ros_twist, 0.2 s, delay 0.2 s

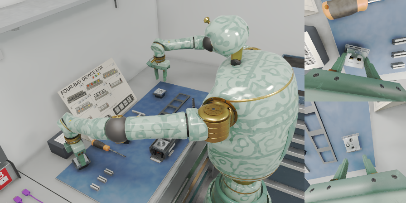R 600 -315 117, 0 -1 -100, 100 -2 0, 44. L 640 369 47, 1 -1 -100, -90 43 -1, 54. Base. Camera -121 884 904, 46 -69 -56, -86 -51 -8

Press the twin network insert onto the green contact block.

right_twist: {linear: {x: 0.000, y: 0.000, z: 0.000}, angular: {x: 0.00, y: 0.00, z: 0.00}}
right_gripper: {position: 0.044}
left_twist: {linear: {x: -0.002, y: 0.001, z: 0.098}, angular: {x: 0.00, y: 0.00, z: 0.00}}
left_gripper: {position: 0.044}
cmd_vel: {linear: {x: 0.000, y: 0.000}, angular: {z: 0.00}}
